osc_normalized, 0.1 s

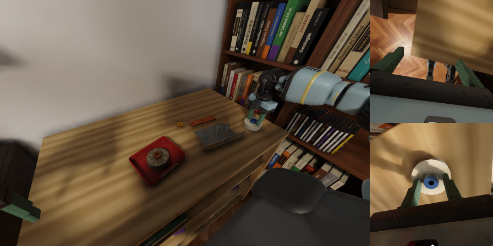R 444 -630 36, 1 0 -100, -98 18 -1, 46. L 441 193 160, 0 0 -100, 0 -100 0, 110. Base. Head -35 40. Camera 213 -49 446, 63 -44 -64, -57 -82 0

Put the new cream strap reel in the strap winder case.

[0.000, 0.000, 0.000, 0.000, 0.000, 0.000, 0.16, 0.000, 0.000, 0.000, 0.000, 0.000, 0.000, -1.00, 0.000, 0.000, 0.000, 0.000, 0.000]
